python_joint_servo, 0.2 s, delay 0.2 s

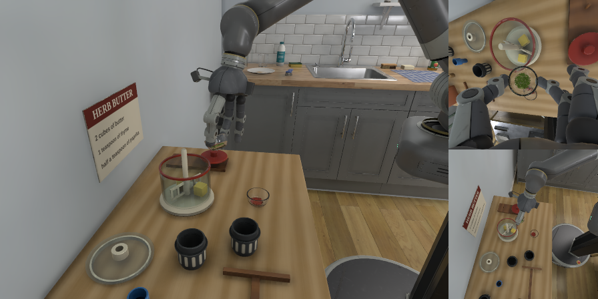R joints -14 30 23 91 -11 56 95, 571 389 176, 5 32 -95, 19 -93 -30, 53, tips 0 -39 176, 30 94 177, 0 37 178, -30 94 176. Torso joints 742. Base. Camera 203 935 468, 48 -76 -45, -84 -54 0
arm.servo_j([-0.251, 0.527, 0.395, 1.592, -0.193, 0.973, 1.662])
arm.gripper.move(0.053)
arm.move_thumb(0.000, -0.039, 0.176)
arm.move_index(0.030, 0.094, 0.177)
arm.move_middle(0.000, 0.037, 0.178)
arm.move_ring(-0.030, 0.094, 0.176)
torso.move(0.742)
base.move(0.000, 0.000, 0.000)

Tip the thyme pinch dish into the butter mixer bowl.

arm.servo_j([-0.301, 0.664, 0.357, 1.303, -0.202, 1.293, 1.754])
arm.gripper.move(0.038)
arm.move_thumb(0.000, -0.023, 0.172)
arm.move_middle(0.000, 0.012, 0.172)
